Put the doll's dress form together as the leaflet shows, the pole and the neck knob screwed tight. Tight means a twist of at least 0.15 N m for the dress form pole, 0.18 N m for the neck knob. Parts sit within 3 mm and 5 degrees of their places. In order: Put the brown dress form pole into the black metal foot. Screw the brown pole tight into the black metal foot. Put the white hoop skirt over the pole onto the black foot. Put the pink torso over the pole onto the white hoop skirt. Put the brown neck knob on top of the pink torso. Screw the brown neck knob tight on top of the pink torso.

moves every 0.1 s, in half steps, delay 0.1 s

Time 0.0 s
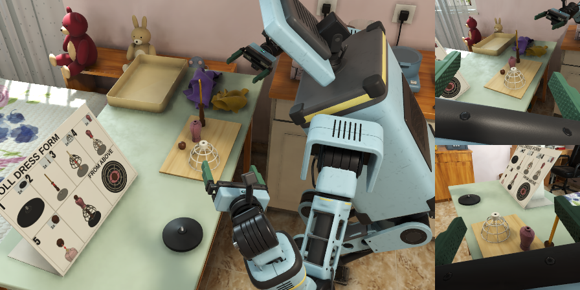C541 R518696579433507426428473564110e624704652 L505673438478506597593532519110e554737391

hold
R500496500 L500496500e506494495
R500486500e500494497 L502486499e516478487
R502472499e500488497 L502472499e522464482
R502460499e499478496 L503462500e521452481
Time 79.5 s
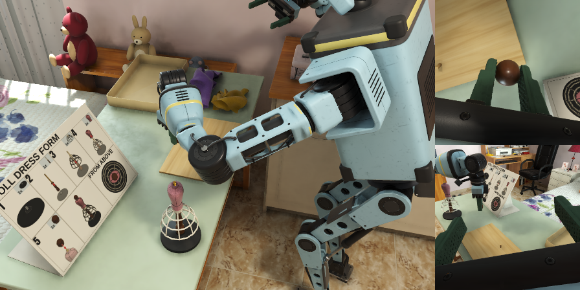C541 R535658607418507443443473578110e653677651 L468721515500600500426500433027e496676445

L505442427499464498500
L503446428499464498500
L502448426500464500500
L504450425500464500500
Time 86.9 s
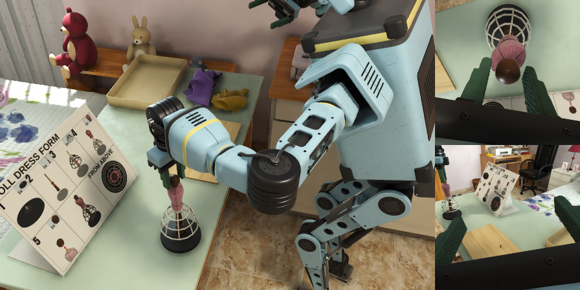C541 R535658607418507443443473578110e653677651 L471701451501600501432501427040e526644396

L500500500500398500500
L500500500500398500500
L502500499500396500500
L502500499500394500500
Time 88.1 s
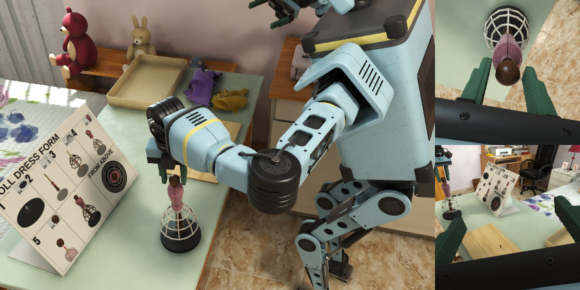C541 R536658607418507443443473578110e653677651 L471701450501600501600499499040e526644396

L502500499500442500500
L502500499500480500500
hold
L500500500500500500494
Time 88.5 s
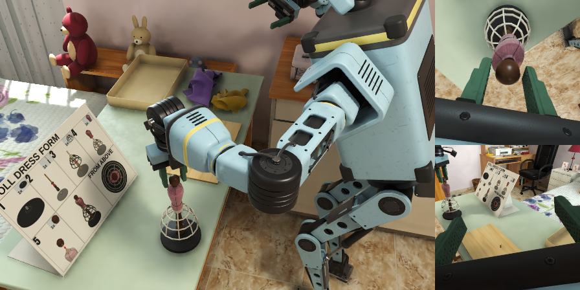C541 R536658607418507443443473578110e653677651 L471701450500600501590499544040e526644396

hold
L500500500500500500494
hold
L500500500500500500494
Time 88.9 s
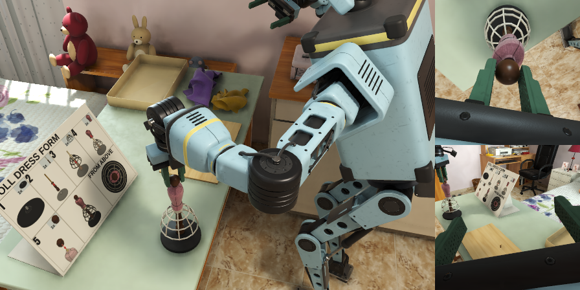C541 R536658607418507443443473578110e653677651 L471701450501600501590499544029e526643396

hold
L500500500500508500500
L500502500500546500500
L500504500500586500494
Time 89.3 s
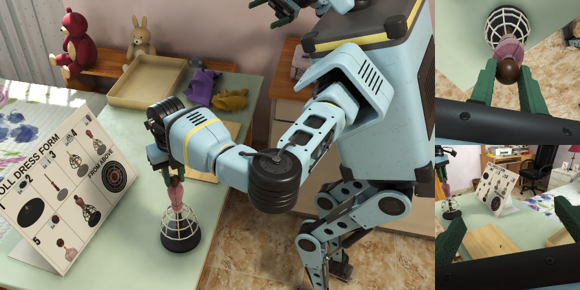C541 R536658607418507443443473578110e653677651 L471701450501600501591499542027e526643396

L498504501500604500500
L498506501500610500500
L500506500500610500500
L500506500500610500500
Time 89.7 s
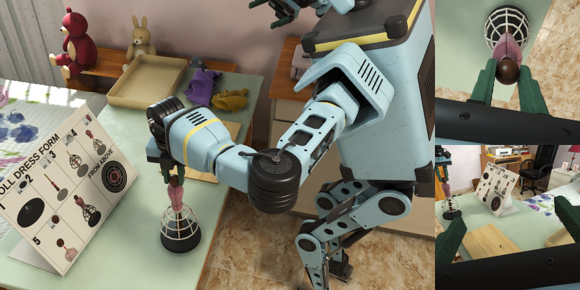C541 R536658607418507443443473578110e653677651 L471701450501600501596500471027e526644396

L500506500500608500500
L500506500500610500500
L500506500500608500500
L500506500500608500500
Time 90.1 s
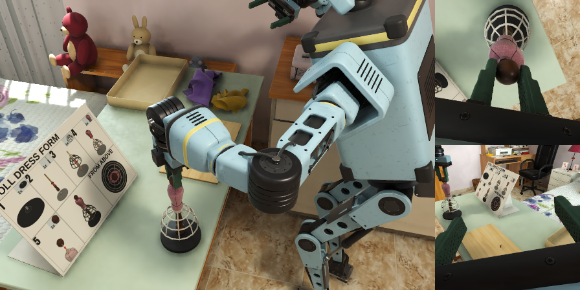C541 R536658607418507443443473578110e653677651 L471701450501600501543501410027e526644396

L500506500500610500500
L500504500500608500500
L500504500500608500500
L500504500500608500500
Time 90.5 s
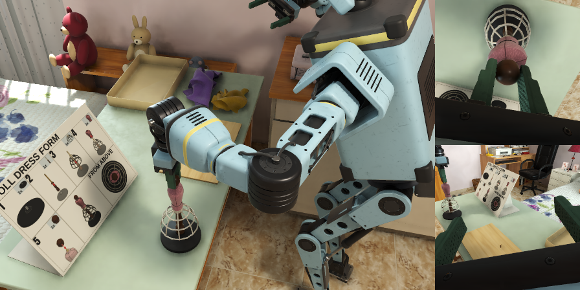C541 R536658607418507443443473578110e653677651 L471701450501600501462501407027e526644396

L500504500500610500500
L500504500500608500500
L500504500500610500500
L500504500500610500500
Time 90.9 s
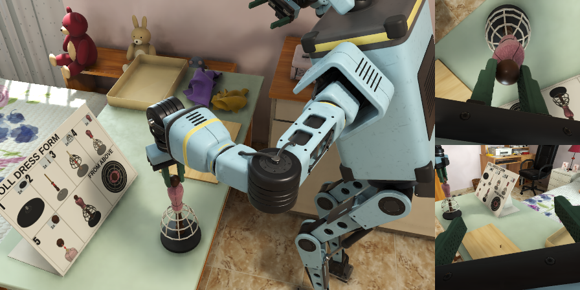C541 R536658607418507443443473578110e653677651 L471701450501600501406501465027e526644396

L500504500500610500500
L500504500500608500500
L500504500500608500500
L500504500500610500500
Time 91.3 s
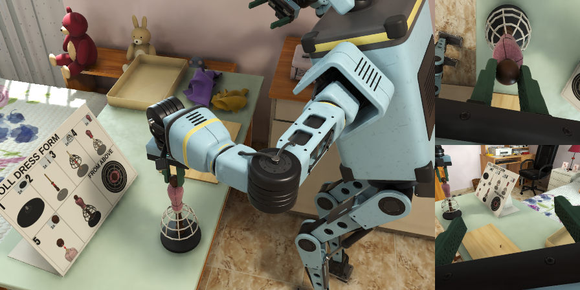C541 R536658607418507443443473578110e653677651 L471701450501600501411500545027e526644396

L500504500500610500500
L500504500500608500500
L500504500500608500500
L500504500500610500500
